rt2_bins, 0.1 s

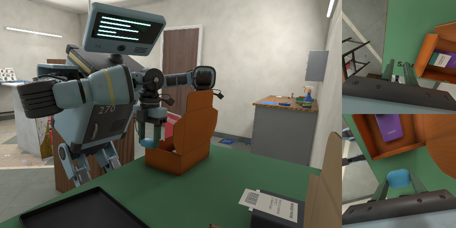R 503 -187 120, 0 0 -100, 100 -3 0, 55. L 490 198 122, 0 0 -100, 2 -100 0, 26. Base. Camera 962 -710 358, -57 80 -20, 81 59 4

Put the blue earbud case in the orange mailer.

0 128 146 127 128 130 131 137 128 128 128 128 128 128 194 128 128 128
